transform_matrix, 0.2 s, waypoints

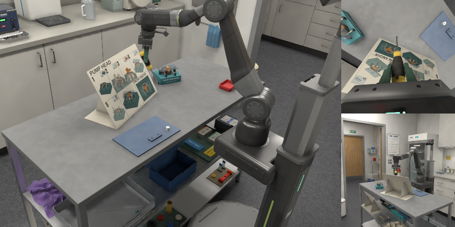R 647 143 256, 5 5 -100, -76 65 0, 33. Base. Camera -496 1096 901, 59 -60 -54, -68 -73 6
matrix: -0.647 -0.761 0.047 0.647 -0.760 0.648 0.049 0.143 -0.068 -0.003 -0.998 0.256; gripper: 0.033
base: 0.000 0.000 0.000

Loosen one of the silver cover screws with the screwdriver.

matrix: -0.816 -0.545 0.192 0.674 -0.532 0.839 0.119 0.081 -0.225 -0.005 -0.974 0.267; gripper: 0.001
